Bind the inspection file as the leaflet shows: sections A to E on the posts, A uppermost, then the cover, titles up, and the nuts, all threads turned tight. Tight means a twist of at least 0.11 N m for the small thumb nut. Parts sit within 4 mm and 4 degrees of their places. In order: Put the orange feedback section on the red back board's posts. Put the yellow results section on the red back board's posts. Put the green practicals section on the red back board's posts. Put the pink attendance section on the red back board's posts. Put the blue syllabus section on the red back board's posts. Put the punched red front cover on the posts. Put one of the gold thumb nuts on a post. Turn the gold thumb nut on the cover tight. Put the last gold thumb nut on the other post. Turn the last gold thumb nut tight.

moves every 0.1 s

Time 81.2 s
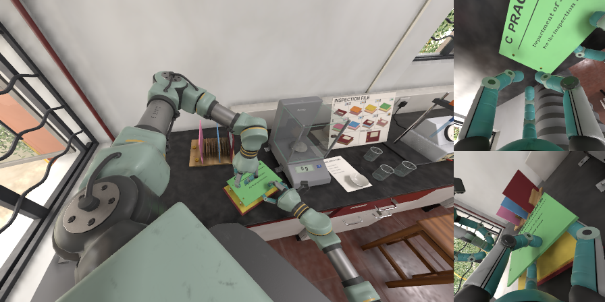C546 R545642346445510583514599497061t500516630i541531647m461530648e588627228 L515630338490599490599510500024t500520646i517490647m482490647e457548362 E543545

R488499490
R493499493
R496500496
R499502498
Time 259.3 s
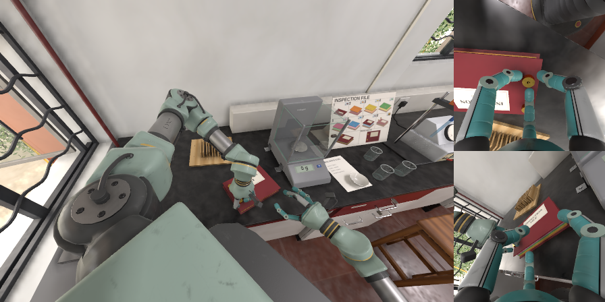C546 R560637328443515580524597499069t500492647i553528647m449530647e606619211 L514651328500600500468500405032t500523647i520489647m478488647e461562362 E543545

L500499499501424499500
L500499499501426499500
L499499499500445499500
L499499499500469500500
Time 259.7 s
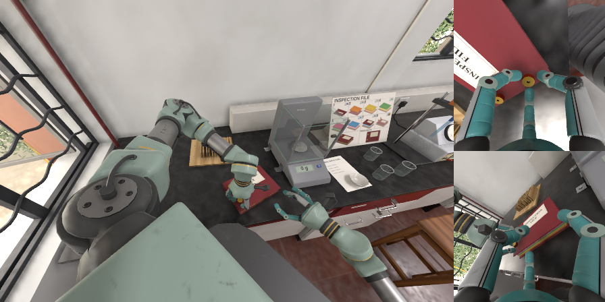C546 R560637328443515580524597499069t500492647i553528647m449530647e605619211 L514651329500600500547500412031t500524647i520488647m479488647e457569361 E543545

hold
hold
hold
hold
Lt500494500i495503500m504503500
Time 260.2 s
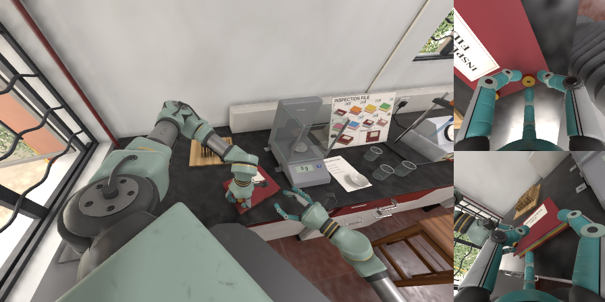C546 R560637328443515580524597499069t500492647i553528647m449530647e605619211 L514651329500600500555500417031t500524647i520488647m479488647e457570361 E543545

L500498498500501500500
L500498498500502500500t500494500m504503500
L500498498500503500500t500494500i495503500m505502500
L500499499500505500500t500494500i499500500m505502500
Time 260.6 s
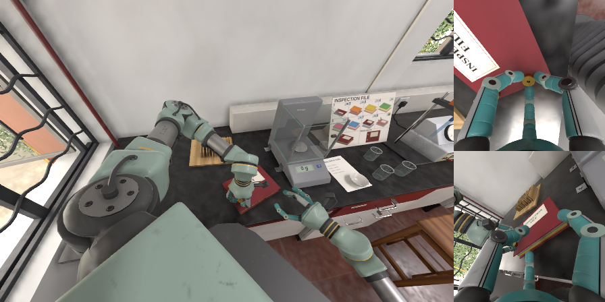C546 R560637328443515580524597499069t500492647i553528647m449530647e605619211 L514651328500600500554500416020t500517647i516490647m484491647e457569361 E543545

L500499499500509500500t500494500m505502500
L499499499500515500500t500497498i495504497m503502498
L500499499500523500500t500492495i487509493m510506494
L500499499500535500500t500488493i482512490m515509491
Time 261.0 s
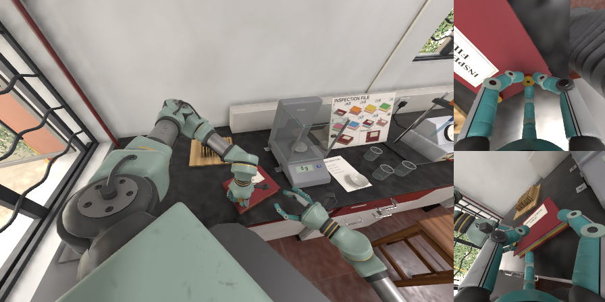C546 R560637328443515580524597499069t500492647i553528647m449530647e605619211 L514651329500600500541500409017t500515647i515490647m485492647e457568361 E543545

L500499499500548500500t500489494i485510491m514508492e511484503
L500498499500556500500i486510492
L500498498500560500500m514507493
L500498498500560500500t500488494m515507492
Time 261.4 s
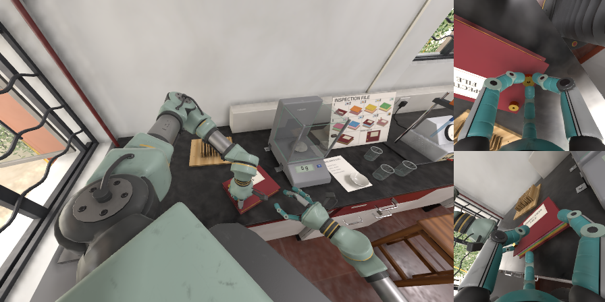C546 R560636328443515580524597499069t500492647i553528647m449530647e606619211 L514651329500600500485500401016t500514646i514491646m486492646e460562362 E543545

L500498498500561500500t500489495i487510493m514506493
L500498499500561500500i486511492m515507492
L500498498500561501500t500487494i485512491m517508491
L500498498500561501500t500488494i487511492m515507492e512488500
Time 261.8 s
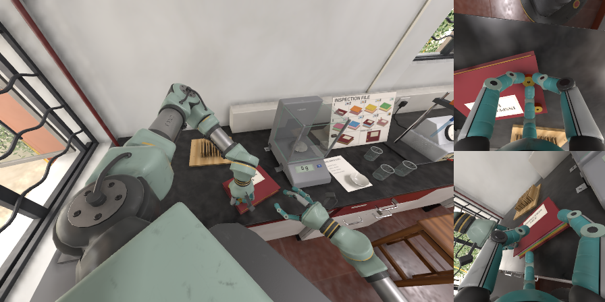C546 R560636328443515580525597499069t500492647i553528647m449530647e606619211 L514651328500600500425500434016t500514646i514490647m485492646e464556362 E543545

L500498498500558501500t500489495i488511493m514506493
L500498498500542500500t500488494i487512492m516507491
Lt500486493i485514490m519507490
Lt500487494i487513492m517506491
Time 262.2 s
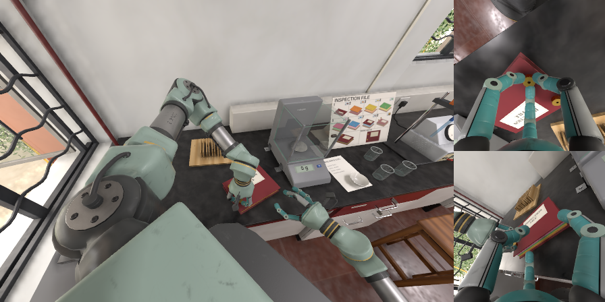C546 R560637328443515580524597499069t500492647i553528647m449530647e606619211 L514651328500600500402500480016t500515647i513490646m485493646e467553362 E543545

Lt500486493i486514491m519507490
Lt500484492i484515489m521507488
hold
hold
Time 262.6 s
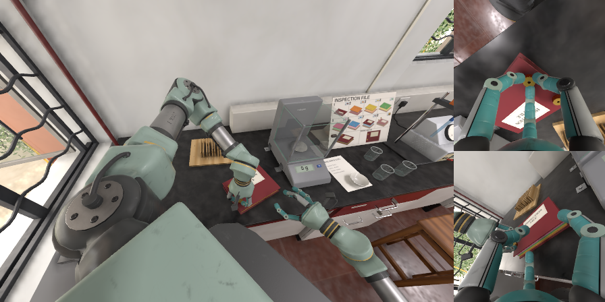C546 R560637328443515580524597499069t500492647i553528647m449530647e606619211 L514651328500600500402500481015t500514647i513490647m485493646e467553362 E543545

L500498498500498500500t500492496i492508495m511504495
L500498498500494500500t500501500i499500500m500501500
L500498498500487500500t500502500i501499500m499499500
L500499499501478500500t500503500i503499500m498499500
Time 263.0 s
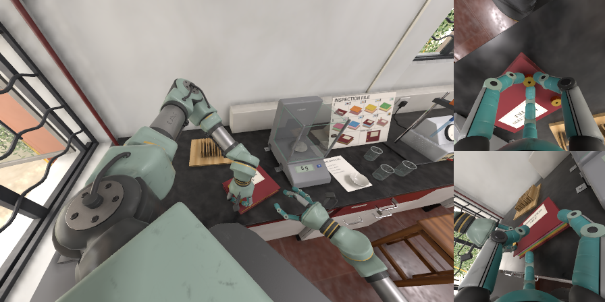C546 R560637328443515580524597499069t500492647i553528647m449530647e606619211 L514651328500600500404500473020t500517647i514489647m483492647e466554362 E543545

L500499499501464500500t500503500i504499500m498498500
L500499499500451500500t500507500i506498500m495496500
L500499499500442499500t500505500
L499499499500438499500i503499500m498498500
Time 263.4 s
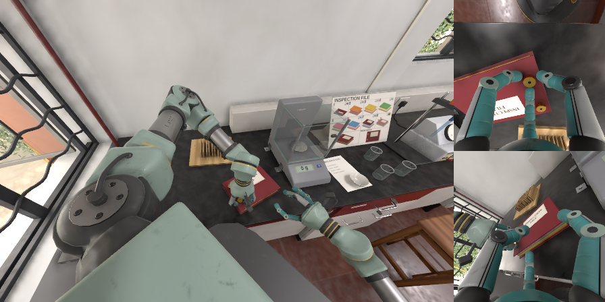C546 R560637328443515580524597499069t500492647i553528647m449530647e606619211 L514651329500600500431500427030t500523647i519488647m479489647e463558362 E543545

L499499499500438499500
L499499499500441500500m501500500
L500499499500458500500
L500499499501476500500
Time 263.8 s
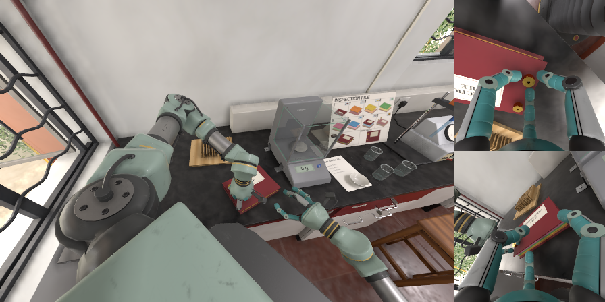C546 R560637328443515580524597499069t500492647i553528647m449530647e606619211 L514651328500600500485500401031t500523647i520488647m479489647e459565362 E543545

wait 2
L500498498500500500500
Li501501500
hold
L500499499
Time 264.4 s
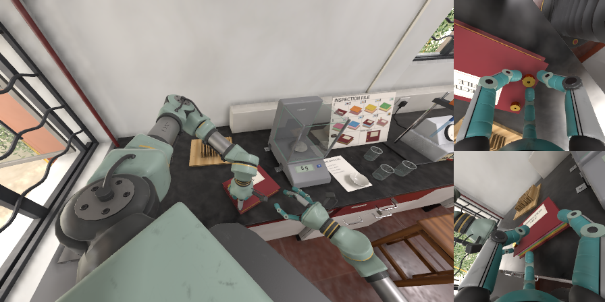C546 R560637328443515580524597499069t500492647i553528647m449530647e606619211 L514651328500600500489500401031t500523647i520489647m479489647e459565362 E543545

Lt500494500i495503500m505502500
L500499499500501500500
L499499499500502500500t500494500i495503500m505502500
Lt500494500i494503500m505503500
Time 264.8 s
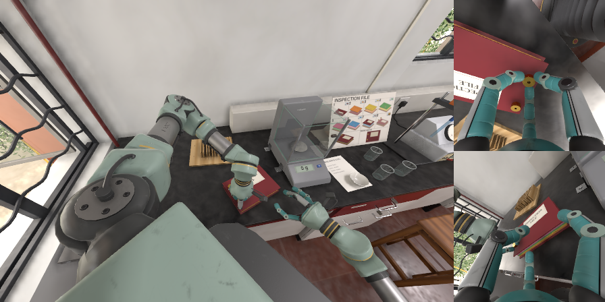C546 R560637328443515580524597499069t500492647i553528647m449530647e606619211 L514651329500600500488500401020t500517647i516491647m484491647e459565362 E543545

L500499499500504500500t500494500i495503500m505503500
L500499499500507500500t500499499i499500499m503502499
L500499499500512500500t500494496i492505495m508505495
L500499499500518500500t500488493i485509490m515508490
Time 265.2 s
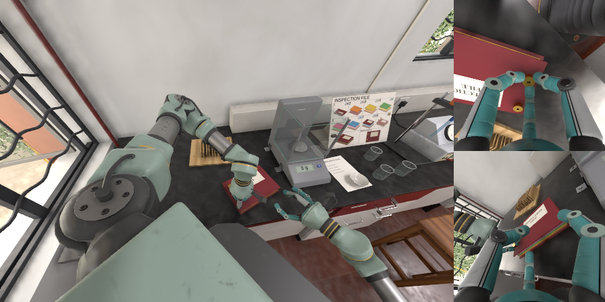C546 R560637328443515580524597499069t500492647i553528647m449530647e606619211 L514651329500600500479500402017t500516647i514492647m485492647e459565362 E543545

L500499499500529500500m515507491
L500498499500542500500t500489495i486509492m514506493
L500498499500552500500i487510493m515504493
L500498499500558500500i488511493
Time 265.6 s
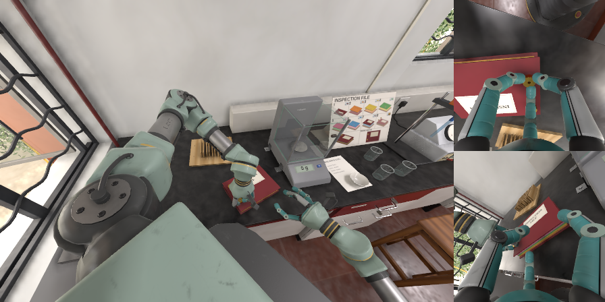C546 R560637328443515580524597499069t500492647i553528647m449530647e606619211 L514651329500600500437500422015t500515646i513491646m484495646e461561362 E543545

L500498499500560500500m516503493
L500498499500561500500t500489495i488512492m518503492
L500498499501550501500t500487494i486513491m520503491
L500498499501532500500t500486493i485515489m522503489
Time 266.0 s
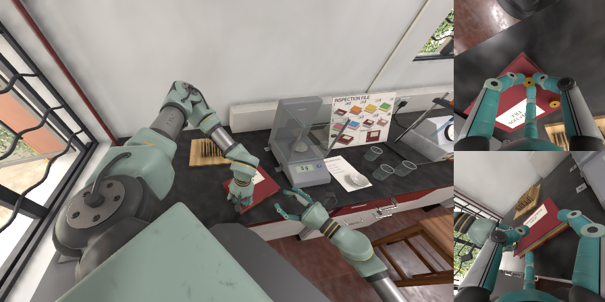C546 R560636328443515580524597499069t500492647i553528647m449530647e606619211 L514651329500600500403500474015t500515646i512490646m484495646e465555363 E543545

Lt500485492i485516488m523503488
L500498498500505500500i485517488
Lm524502488
Li486518489
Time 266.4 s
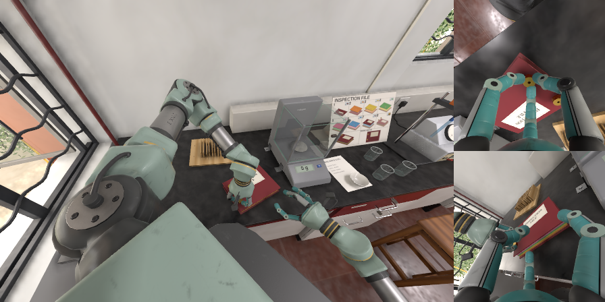C546 R560637328443515580524597499069t500492647i553528647m449530647e606619211 L514651328500600500402500481015t500515646i512490646m484495646e466554362 E543545

hold
hold
Li486519488m524501488
Lt500489495i487511492m517505492
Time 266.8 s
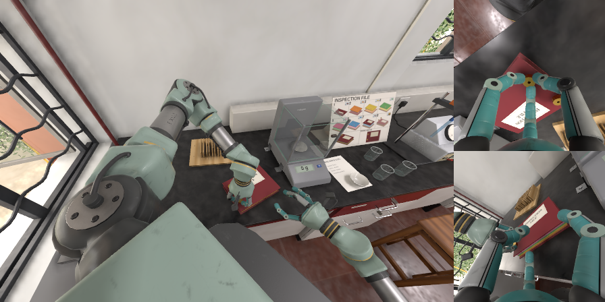C546 R560637328443515580524597499069t500492647i553528647m449530647e606619211 L514651328500600500402500481015t500515646i512491646m485494646e467554362 E543545

Lt500496499i496505498m507500498
Lt500501500i501500500m499500500
Lt500502500i502499500m499498500
Lt500503499i503499499m498498499
Lt500504499i504498499m498497499
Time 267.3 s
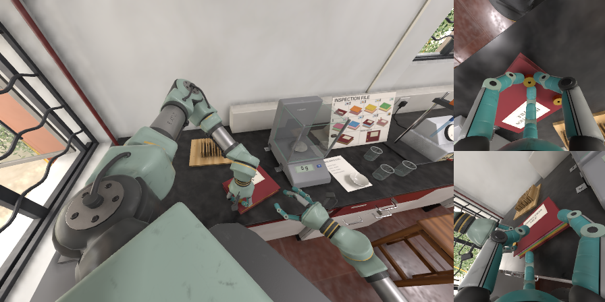C546 R560637328443515580524597499069t500492647i553528647m449530647e606619211 L514651328500600500402500482020t500517647i514489646m482494647e467554363 E543545

Lt500510500i509497500m493493500
Lm494494500
Lm496495501
Lt500502500m499498500
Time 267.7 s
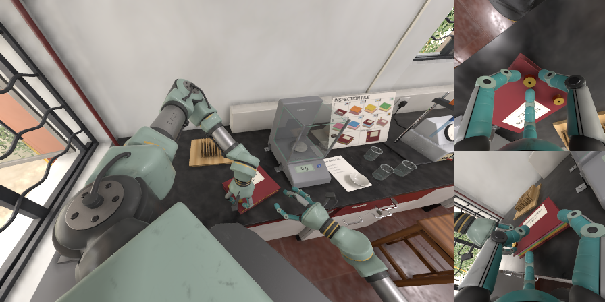C546 R560637328443515580524597499069t500492647i553528647m449530647e606619211 L514651328500600500402500482037t500527647i522486646m476488646e467554363 E543545

hold
L500497499
L500494499
L500488499i501501500
L500481499
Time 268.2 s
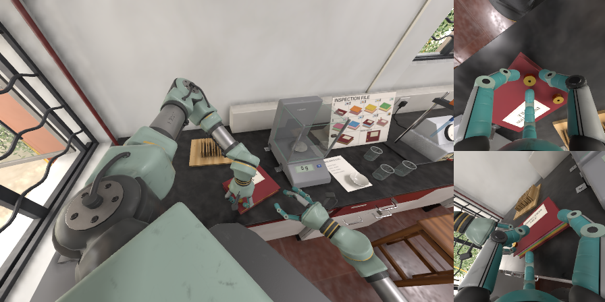C546 R560637328443515580524597499069t500492647i553528647m449530647e606619211 L514650329500600500402500482038t500527646i523486646m476487646e466553363 E543545

L504475498
L509470497
L517468495
L525466494
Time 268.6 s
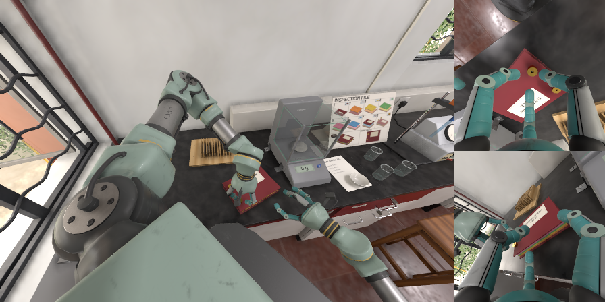C546 R560636328443515580524597499069t500492647i553528647m449530647e606619211 L517641328500600500402500482038t500527646i524487646m476487646e467547362 E543545

L529466493
L530467493
L525473494e523480495
L519479495
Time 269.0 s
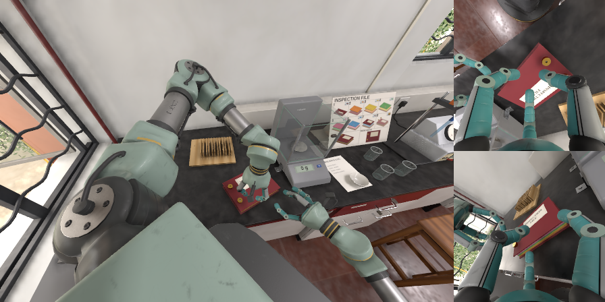C546 R560637328443515580524597499069t500492647i553528647m449530647e605619211 L526631327500600500402500482038t500527646i524487646m476487646e474540361 E543545

hold
L505494498
hold
hold
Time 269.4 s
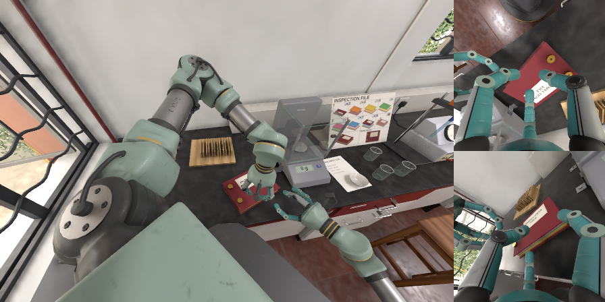C546 R560637328443515580524597499069t500492647i553528647m449530647e605619211 L529629326500600500402500482038t500527646i524487646m476487646e477538361 E543545

hold
hold
hold
hold
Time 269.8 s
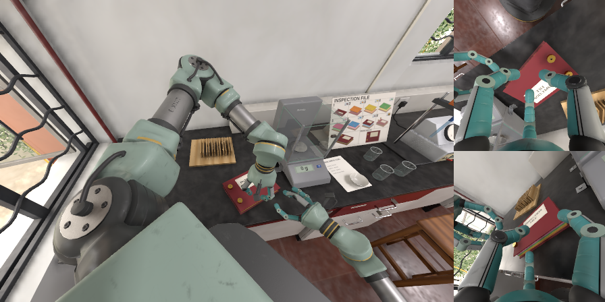C546 R560637328443515580524597499069t500492647i553528647m449530647e605619211 L529629326500600500402500482038t500527646i524487646m476487646e477538360 E543545

hold
hold
hold
hold
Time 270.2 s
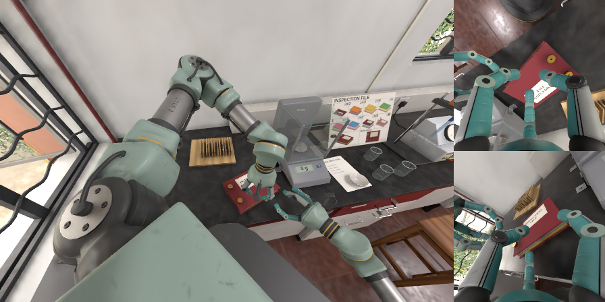C546 R559637328443515580524597499069t500492647i553528647m449530647e605619211 L529629326500600500402500482038t500527646i524487646m476487646e477538360 E543545

done
